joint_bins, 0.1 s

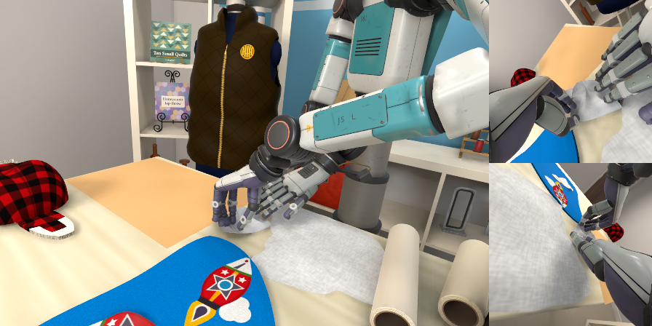R joints 12 6 -82 100 -28 -85 62, 256 138 777, 10 -13 -99, 95 31 6, 26, tips 55 104 75, 27 140 92, 4 151 96, -18 141 93, -39 120 81. L joints 35 62 -75 110 33 -32 15, 406 210 810, 10 12 -99, -67 74 2, 12, tips 15 -34 122, 21 -61 122, 4 -61 123, -13 -61 120, -29 -65 108. Torso joints 502. Camera 481 741 1122, -15 -93 -32, -99 14 6

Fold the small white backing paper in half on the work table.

129 128 126 124 128 131 132 71 128 128 128 128 128 128 128 128 128 128 128 128 128 128 128 127 126 128 125 127 130 128 32 128 128 128 128 128 128 128 128 128 128 128 128 128 128 128 128
